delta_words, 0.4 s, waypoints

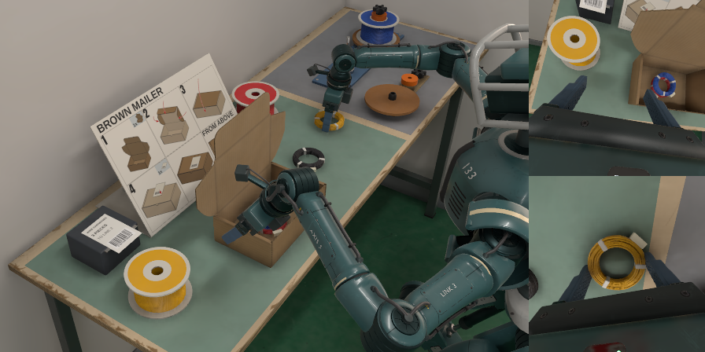R 203 1104 1612, -10 99 4, 33 0 95, 86. L -33 924 975, -47 80 38, 59 -3 81, 95. Base. Camera 1121, 0 63 77, 100 -1 0

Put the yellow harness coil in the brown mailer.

R left 14 up 63 near 29 tipleft 1 close 16 L right 0 B500500500
